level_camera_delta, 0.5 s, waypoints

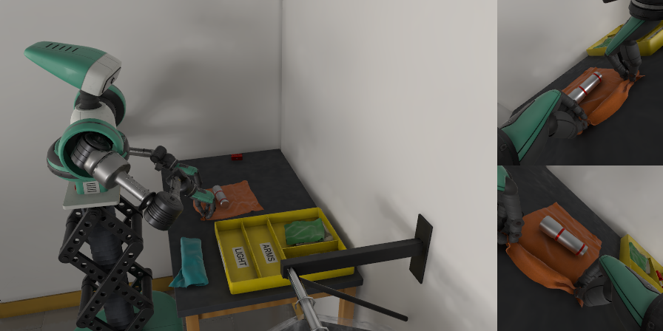R -200 1053 1594, -1 100 3, 94 0 34, 0, tips 12 39 125, 18 49 125, 4 49 125, -13 47 122, -28 49 109. L -256 1041 1748, 26 95 -16, -96 27 4, 0, tips 15 -42 125, 21 -55 126, 3 -49 126, -13 -47 121, -28 -49 109. Base. Camera 1069, -1 47 88, 100 3 0

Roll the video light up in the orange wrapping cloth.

R505486499503495503501t505522492i502487495m501496498r500500500l501501500 L506488500500500507501t502478491i499512495m501508496r500500500l500500500 B500500500
